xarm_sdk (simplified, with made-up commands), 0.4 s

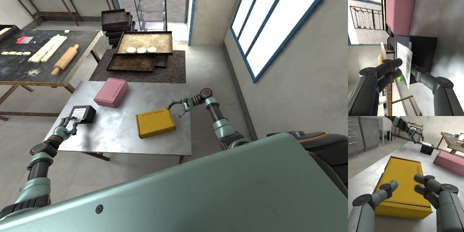R 498 -106 137, 3 93 -36, 97 6 25, 30, tips 0 -24 145, 12 23 146, -12 23 147. L 632 500 87, 91 -20 -37, -37 8 -93, 12, tips 0 14 145, 12 -15 146, -12 -15 146. Base. Camera 118 -18 746, 49 -14 -86, -28 -96 0
right.set_servo_cartesian([498.3, -105.5, 137.4, 145.4, -64.3, 125.5])
right.set_gripper_position(203)
right.move_thumb(0.0, -24.1, 145.2)
right.move_index(11.5, 23.0, 146.4)
right.move_middle(-11.5, 23.2, 146.5)
left.set_servo_cartesian([631.8, 500.4, 86.6, -112.0, -0.1, -102.2])
left.set_gripper_position(83)
left.move_thumb(0.0, 14.5, 144.6)
left.move_index(11.5, -14.8, 146.0)
left.move_middle(-11.5, -15.1, 146.0)
base.move(0.0, 0.0, 0.0)

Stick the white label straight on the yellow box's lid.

right.set_servo_cartesian([498.6, -105.5, 137.2, 145.3, -64.3, 125.5])
right.set_gripper_position(204)
right.move_thumb(0.0, -24.6, 145.2)
right.move_index(11.5, 23.3, 146.5)
right.move_middle(-11.5, 23.1, 146.6)
left.set_servo_cartesian([630.6, 500.6, 88.1, -112.0, -0.1, -102.1])
left.set_gripper_position(15)
left.move_thumb(0.0, 9.4, 145.2)
left.move_index(11.5, -8.6, 146.8)
left.move_middle(-11.5, -9.0, 146.7)
base.move(0.0, -0.1, 0.0)
